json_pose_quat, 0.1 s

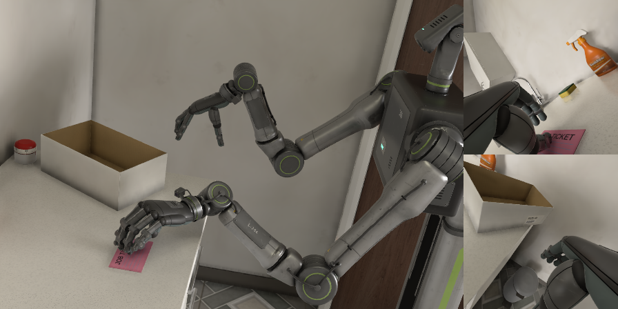R 703 -90 92, 0 0 -100, 100 0 0, 114, tips 18 -13 147, 25 124 148, 5 125 149, -15 125 145, -33 123 122. L 787 461 31, 50 49 -72, -51 -50 -70, 23, tips 18 -36 148, 25 -77 149, 5 -77 149, -15 -79 145, -33 -81 130. Camera 545 1534 783, 3 -91 -41, -99 -9 14
{"right": {"position": [0.703, -0.090, 0.092], "rotation": [0.001, -0.707, -0.707, 0.001], "gripper": 0.114, "thumb": [0.018, -0.013, 0.147], "index": [0.025, 0.124, 0.148], "middle": [0.005, 0.125, 0.149], "ring": [-0.015, 0.125, 0.145], "little": [-0.033, 0.123, 0.122]}, "left": {"position": [0.787, 0.461, 0.031], "rotation": [0.346, -0.854, 0.357, -0.149], "gripper": 0.023, "thumb": [0.018, -0.036, 0.148], "index": [0.025, -0.077, 0.149], "middle": [0.005, -0.077, 0.149], "ring": [-0.015, -0.079, 0.145], "little": [-0.033, -0.081, 0.130]}}

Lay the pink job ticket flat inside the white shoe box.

{"right": {"rotation": [0.000, -0.707, -0.707, 0.001]}, "left": {"position": [0.742, 0.453, 0.027], "rotation": [0.345, -0.857, 0.355, -0.144], "gripper": 0.033, "thumb": [0.017, -0.027, 0.150], "index": [0.025, -0.078, 0.149], "middle": [0.005, -0.078, 0.149]}}
